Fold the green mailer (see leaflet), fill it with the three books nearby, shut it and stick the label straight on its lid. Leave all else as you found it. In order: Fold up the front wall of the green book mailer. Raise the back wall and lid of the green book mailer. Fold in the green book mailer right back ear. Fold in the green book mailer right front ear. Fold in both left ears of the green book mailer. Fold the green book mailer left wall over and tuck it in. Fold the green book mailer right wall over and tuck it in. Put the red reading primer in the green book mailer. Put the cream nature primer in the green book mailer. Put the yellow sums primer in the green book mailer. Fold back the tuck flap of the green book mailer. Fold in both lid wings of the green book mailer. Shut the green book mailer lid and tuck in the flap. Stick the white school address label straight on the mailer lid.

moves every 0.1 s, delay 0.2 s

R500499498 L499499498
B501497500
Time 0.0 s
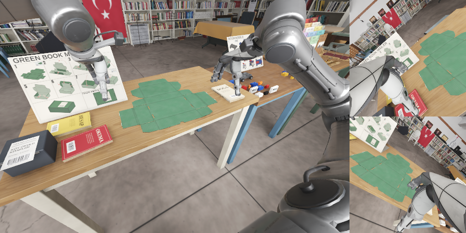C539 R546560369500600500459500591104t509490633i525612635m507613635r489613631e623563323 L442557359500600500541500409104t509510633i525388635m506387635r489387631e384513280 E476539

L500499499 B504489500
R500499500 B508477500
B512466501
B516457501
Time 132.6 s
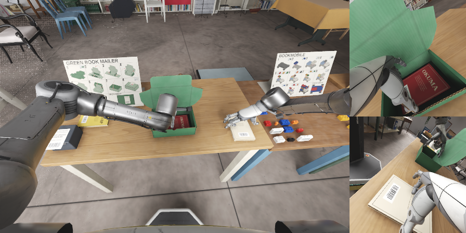C550 R596666368504600495400504497104t506461615i525643612m505584621r489643608e625561309 L493645369506600497511496401073t509505634i527375627m506456569r488375624e408572327 E500550

Rm500499501 L465494485
R501503498 L462499484e467492484
L462500485
L462500485
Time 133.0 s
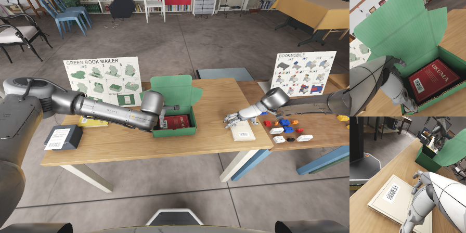C550 R596666368503600495400503497104t506461615i525643612m505584621r489643608e625561309 L481641364506600497511496401073t509505634i527375627m506456569r488375624e394568321 E500550

L463499484
L463499484
L463499485e470490476
Rm500499502 L462500486e472486476
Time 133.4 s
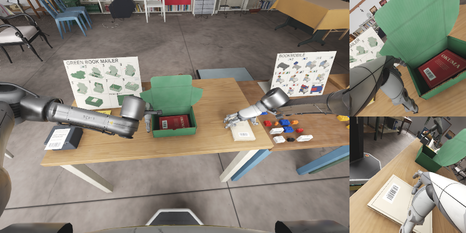C550 R596666368503600495400503497104t506461615i525643612m505584621r489643608e626561309 L465641358506600497510496401073t509505634i527375627m506456569r488375624e379565311 E500550

Rm500498501 L462499488
L461500493
L461500500
Rm500497501 L462501508
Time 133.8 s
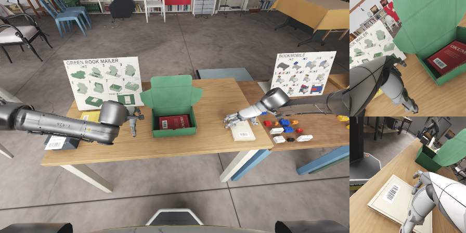C550 R596667368503600495400503497104t506461615i525643612m505583621r489643608e626561309 L446641353506600496510496401073t509505634i527375627m506456569r488375624e367560299 E500550

Rm500496500 L463501513
L464501516e491487488
Rm500496500 L465501518
Rm500497500 L465501519
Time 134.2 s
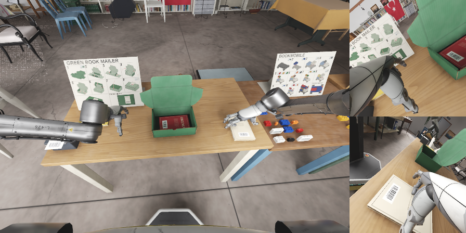C550 R596666368504600495400503497104t506461615i525643612m505581620r489643608e626561309 L431642358506600496510495401073t509505634i527375627m506456569r488375624e361554291 E500550

Rm500496500 L465501518
L465501518501501500500
Rm500497500 L464501518
Rm500497500 L465501517e498493499
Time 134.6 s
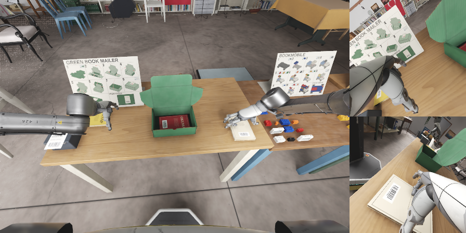C550 R596666368504600495400504497104t506461615i525643612m505578619r489643608e626560309 L417642365506600496510495401073t509505634i527375627m506456569r488375624e358551286 E500550

Rm500497499 L465501518
Rm500497499 L465500518
Rm500497500 L465501517
Rm500497500 L465501518
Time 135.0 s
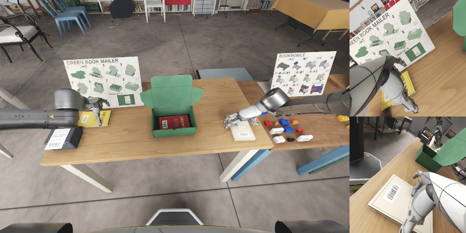C550 R596667367504600495400504497104t506461615i525643612m505575618r489643608e626561309 L402644373506600496509495401073t509505634i527375627m506456569r488375624e357549285 E500550

Rm500497500 L465501518
Rm500497499 L465501518500500501500
Rm500497499 L468500517
Rm500497499 L481499510
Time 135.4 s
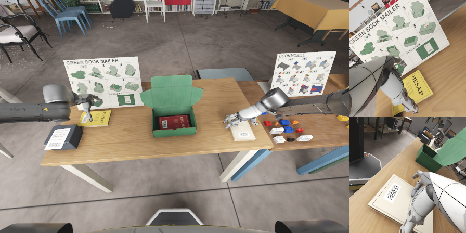C550 R596667367504600495400504497104t506461615i525643612m505573618r489643608e626561309 L387645381506600496509495401073t509505634i527375627m506456569r488375624e358548286 E500550

Rm500497499
Rm500497499 L500499499
Rm500497499
Rt500505506i503496505m500497499r496497505 L500499499
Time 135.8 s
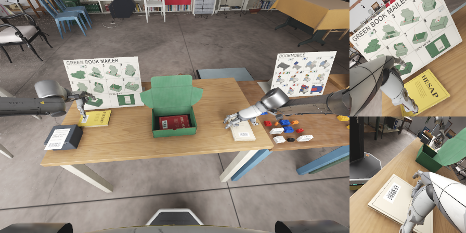C550 R596667367504600495400504497104t506461615i525643612m505570617r489643608e626561309 L380645385506600496509495401073t509505634i527375627m506456569r488375624e359547287 E500550

Rt501514511m500497499r498497505
Rt502522514i503496505m500497499r499492506
Rt501513508i501494505m500497499r501490506
Rt501507504i500493505m500497499r501490506
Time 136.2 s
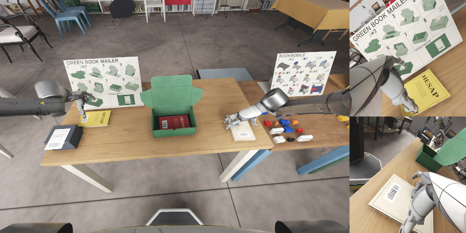C550 R596667367504600495400504497104t506470623i527639616m505567616r486641612e626561309 L379645385505600496509495401073t509505634i527375627m506456569r488375624e359547287 E500550

Rt500503502i499493506m500497499r501492505
Rt501506502i499493505m500497499r500492505
Rt501509503i499492505m500497499r500492505
Rt502512503i499490505m500497499r500492504
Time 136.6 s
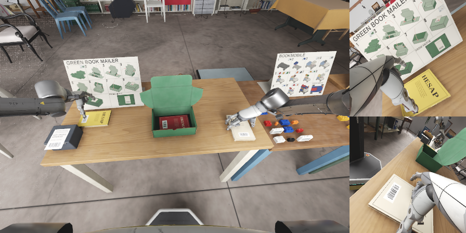C550 R596667367504600495400504497100t508482630i527632623m505564615r488629619e626561309 L379645385505600496509495401073t509505634i527375627m506456569r488375624e358547287 E500550

Rt502510502i499490504m500498498r501492504
Rt501508501i499491504m500498498r501492504
Rt502510501i500491504m500498499r501492504
Rt503516501r500491504
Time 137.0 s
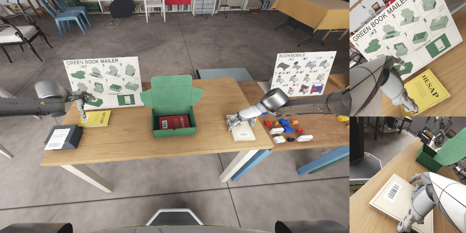C550 R596667367504600495400504497082t509492633i526620628m505561612r488620625e625561309 L379645385505600496509495401073t509505634i527375627m506456569r488375624e358547287 E500550

R500498499t503518501i500491504r500491503
R499488499i500489504r500490503
R496476499500501499500t502514500
R487465499500504500500
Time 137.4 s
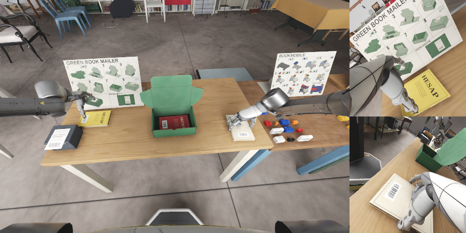C550 R596667367504600495400504497079t510495633i527622629m505559612r488621626e626560309 L379645385505600496509495401073t509505634i527375627m506456569r488375624e358547287 E500550

R477460500500506500500
R470458500500509500500
R467461500500512500500
R469471498500515501500
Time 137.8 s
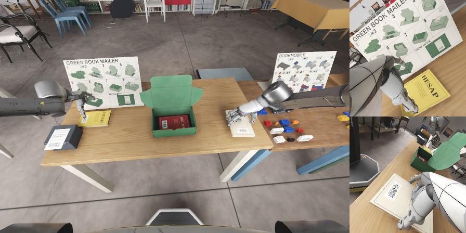C550 R588650368505600495400505506078t510496633i527622629m505559612r488621626e629546307 L379645384505600496509495401073t509505634i527375627m506456569r488375624e358547287 E500550

R474483496500517501500
R480492495500518501500
R483496495500519501500
R485498495500519501500
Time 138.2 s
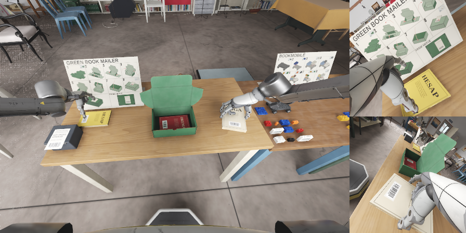C550 R577642367504600494404505527078t510496633i527622629m505559612r488621626e630538304 L379645385505600496509495401073t509505634i527375627m506456569r488375624e359547287 E500550

R484498495501519500500
R483497494501518500500
R483498494500518500500
R484498494500519500500
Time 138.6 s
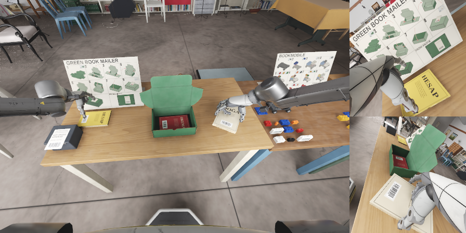C550 R570642365501600493415505553078t510496633i527622629m505559612r488621626e630534304 L379645385505600496509495401073t509505634i527375627m506456569r488375624e358547287 E500550

R484498495501519500500
R484498495501518500500
R484498494500518500500
R484498494500518500500
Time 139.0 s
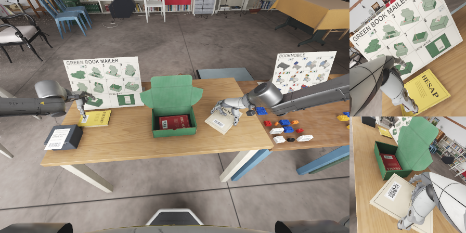C550 R563641363499600493434505575078t510496633i527622629m505559612r488621626e626529307 L379645385505600496509495401073t509505634i527375627m506456569r488375624e359547287 E500550

R485498495501517500500e489499510
R491498496500511500500e494502506
hold
hold
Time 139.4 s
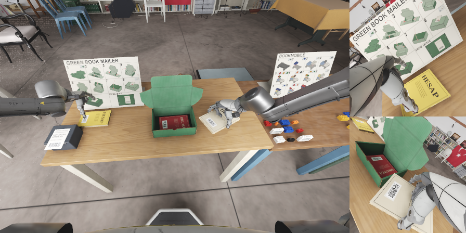C550 R556641361497600493456505590078t510496633i527622629m505559612r488621626e623527310 L379645385505600496509495401073t509505634i527375627m506456569r488375624e359547287 E500550

hold
R500499499
R500499499501500500500
hold
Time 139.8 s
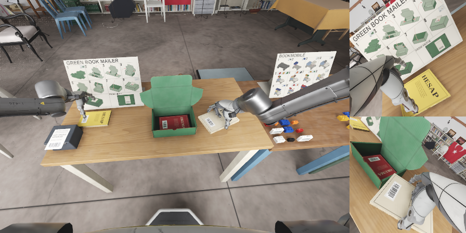C550 R556641361497600493456505590078t510496633i527622629m505559612r488621626e622527310 L379645385505600496509495401073t509505634i527375627m506456569r488375624e359547287 E500550

R501499499
hold
hold
R479500502500504500500e487507513
R457500506500508500500e475514524
